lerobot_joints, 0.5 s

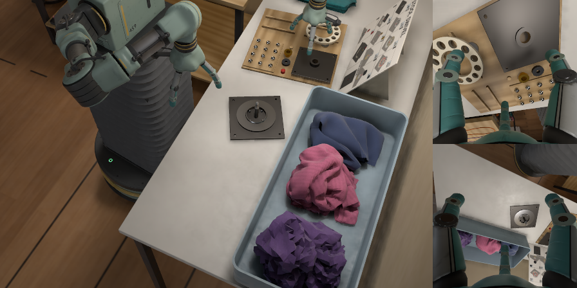R joints 116 38 -86 103 -114 132 110, 443 -181 1117, 0 0 -100, 0 100 0, 142, tips 0 -82 147, 71 41 147, -71 41 147. L joints 97 51 -107 73 -111 96 -74, 561 416 879, 0 0 -100, 41 -91 0, 142, tips 0 82 146, 71 -41 147, -71 -41 147. Torso joints 314. Base. Camera 1000 -848 2110, -32 45 -83, 83 55 -2
{"right_j1.pos": 115.6, "right_j2.pos": 38.2, "right_j3.pos": -85.6, "right_j4.pos": 102.6, "right_j5.pos": -113.8, "right_j6.pos": 132.1, "right_j7.pos": 110.0, "right_grip.pos": 100, "right_thumb_x.pos": 0.0, "right_thumb_y.pos": -81.8, "right_thumb_z.pos": 146.7, "right_index_x.pos": 70.7, "right_index_y.pos": 40.8, "right_index_z.pos": 146.7, "right_middle_x.pos": -70.7, "right_middle_y.pos": 40.8, "right_middle_z.pos": 146.7, "left_j1.pos": 97.3, "left_j2.pos": 51.4, "left_j3.pos": -107.3, "left_j4.pos": 73.3, "left_j5.pos": -111.3, "left_j6.pos": 96.2, "left_j7.pos": -74.4, "left_grip.pos": 100, "left_thumb_x.pos": 0.0, "left_thumb_y.pos": 81.6, "left_thumb_z.pos": 146.4, "left_index_x.pos": 70.8, "left_index_y.pos": -41.4, "left_index_z.pos": 147.0, "left_middle_x.pos": -71.3, "left_middle_y.pos": -41.2, "left_middle_z.pos": 146.9, "t1.pos": 314.4, "forward.pos": 0.0, "left.pos": 0.0, "turn_left.pos": 0.0}

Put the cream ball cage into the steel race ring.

{"right_j1.pos": 115.6, "right_j2.pos": 38.2, "right_j3.pos": -85.6, "right_j4.pos": 102.5, "right_j5.pos": -113.8, "right_j6.pos": 132.1, "right_j7.pos": 109.9, "right_grip.pos": 100, "right_thumb_x.pos": 0.0, "right_thumb_y.pos": -81.8, "right_thumb_z.pos": 146.7, "right_index_x.pos": 70.7, "right_index_y.pos": 40.8, "right_index_z.pos": 146.8, "right_middle_x.pos": -70.7, "right_middle_y.pos": 40.8, "right_middle_z.pos": 146.8, "left_j1.pos": 91.7, "left_j2.pos": 52.1, "left_j3.pos": -107.3, "left_j4.pos": 49.8, "left_j5.pos": -107.0, "left_j6.pos": 93.6, "left_j7.pos": -89.6, "left_grip.pos": 100, "left_thumb_x.pos": 0.0, "left_thumb_y.pos": 81.8, "left_thumb_z.pos": 146.3, "left_index_x.pos": 70.6, "left_index_y.pos": -41.5, "left_index_z.pos": 147.1, "left_middle_x.pos": -70.2, "left_middle_y.pos": -40.5, "left_middle_z.pos": 147.2, "t1.pos": 314.4, "forward.pos": 0.0, "left.pos": 0.0, "turn_left.pos": 0.0}
